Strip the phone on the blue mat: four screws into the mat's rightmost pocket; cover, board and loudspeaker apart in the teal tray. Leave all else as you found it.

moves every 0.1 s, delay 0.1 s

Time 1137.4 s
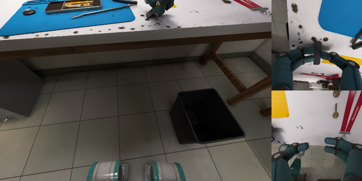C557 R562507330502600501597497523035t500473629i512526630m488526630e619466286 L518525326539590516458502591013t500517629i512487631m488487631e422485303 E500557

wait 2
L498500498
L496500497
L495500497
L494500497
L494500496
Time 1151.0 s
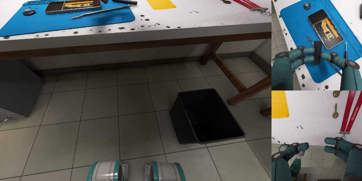C557 R562507330502600501597498523035t500473629i512526630m488526630e619466286 L479517326452587513530502595013t500517629i512487631m488487631e437441312 E500557

L474494500500485500500e479497496
L474494501499485501500e480499496
L474494501499486501500e480497495
L475493501500486500500
L475494500500486500500
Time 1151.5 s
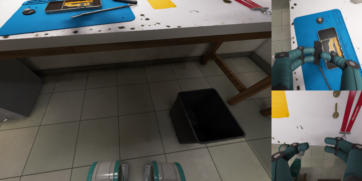C557 R562507330502600501597498523035t500473629i512526630m488526630e619466286 L465513327450586499503503600013t500517629i512487631m488487631e425438310 E500557

L474494500500486500500
L474494500500486500500
L472499500500485500500
L470503500500485501500
L469505500500485501500
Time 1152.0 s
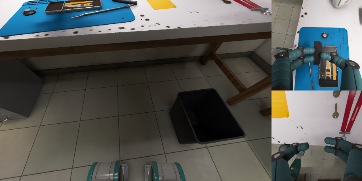C557 R562507330502600501597498523035t500473629i512526630m488526630e619466286 L451511326452587486476502597013t500517629i512487631m488487631e413437306 E500557

L469505500500485500500
L470506500500485500500
L470506499500485500500
L469505500500485500500
L469505500500485500500
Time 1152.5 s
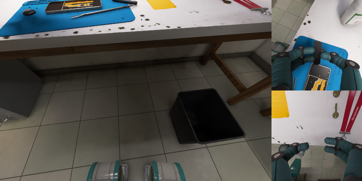C557 R562507330502600501597498523035t500473629i512526630m488526630e619466286 L435514326458587473450502586013t500517629i512487631m488487631e402439300 E500557

L469505500500485500500e484499489
L472505499500486500500
L483503500501491500500
L494501500
hold
